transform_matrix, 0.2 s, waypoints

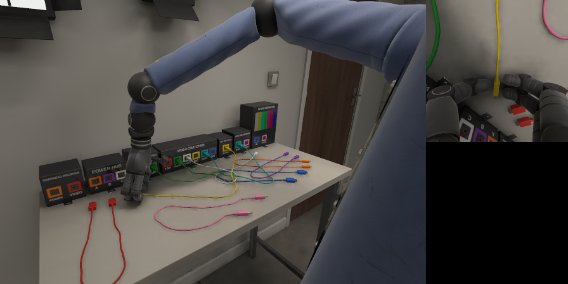R 771 60 3, 9 11 -99, -76 65 0, 19, tips 0 -22 158, 15 20 158, -15 20 160. Base. Camera 82 250 423, 77 -55 -33, -58 -81 0
matrix: -0.645 -0.759 0.090 0.771 -0.751 0.651 0.109 0.060 -0.141 0.002 -0.990 0.003; gripper: 0.019; thumb: 0.000 -0.022 0.158; index: 0.015 0.020 0.158; middle: -0.015 0.020 0.160
base: 0.000 0.000 0.000

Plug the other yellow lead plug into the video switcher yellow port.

matrix: -0.643 -0.760 0.092 0.771 -0.753 0.649 0.108 0.059 -0.142 0.000 -0.990 -0.001; gripper: 0.012; thumb: 0.000 -0.018 0.158; index: 0.015 0.017 0.160; middle: -0.015 0.015 0.160
